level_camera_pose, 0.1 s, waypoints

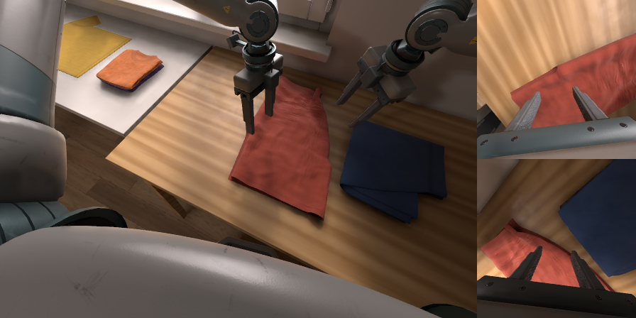R 318 427 411, -7 99 15, 26 16 -95, 69. L 61 436 388, 9 99 -9, 65 1 76, 78. Base. Camera 536, 0 86 51, 100 0 0
R579607353493599515526516405069 L515609347509599491565501576078 B500500500

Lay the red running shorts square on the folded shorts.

R576608347492599512508512401072 L514611354510599493555500584083
